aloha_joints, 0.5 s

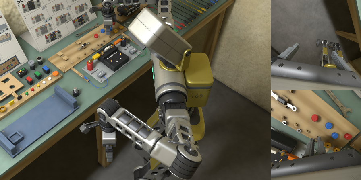R joints 90 101 -97 101 -91 83 0, 301 -535 919, 0 0 -100, 2 -100 0, 12. L joints 1 115 23 125 -56 94 -139, 293 312 1115, 0 0 -100, 0 -100 0, 110. Torso joints 409. Base. Camera 278 1031 2279, -6 -64 -76, -100 5 4
[0.013, 2.003, 0.410, 2.186, -0.978, 1.634, -2.418, 1.00, 1.572, 1.759, -1.686, 1.771, -1.596, 1.454, -0.006, 0.11, 0.409, 0.000, 0.000, 0.000]

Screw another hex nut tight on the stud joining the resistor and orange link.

[0.012, 2.001, 0.408, 2.188, -0.981, 1.632, -2.417, 1.00, 1.573, 1.785, -1.626, 1.922, -1.589, 1.517, -0.959, 0.00, 0.410, 0.000, 0.000, 0.000]
